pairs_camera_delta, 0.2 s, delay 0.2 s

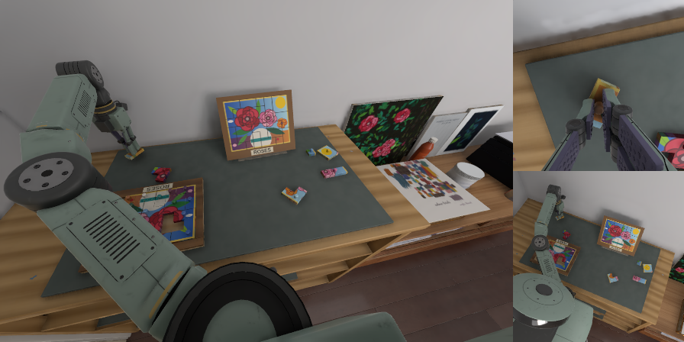R -465 -85 635, 0 68 73, 100 0 0, 9. Base. Camera 465, 0 -68 -73

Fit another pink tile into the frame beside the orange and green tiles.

position x=+16 y=+32 z=-67 rotation rx=+0.0 ry=-7.7 rz=-8.4 grip=-9 | base forward=+0 left=+0 turn_left=+0.0
